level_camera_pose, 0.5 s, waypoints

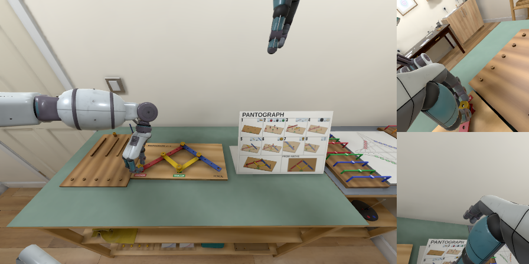R 208 40 433, 0 100 0, 45 0 89, 119, tips 21 -14 152, 30 130 154, 6 130 155. L -271 511 382, 2 100 1, 29 -1 96, 13, tips 24 -43 152, 33 -78 154, 8 -73 153. Base. Camera 568, 0 63 77, 100 0 0
R552510358500600500545500589119t500500500i500500500m500500500 L432628345502600501529499596013t500500500i500500500m500500500 B500500500

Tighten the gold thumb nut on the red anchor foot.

L432628345501600501549499587000t495479492i498513496m500506498
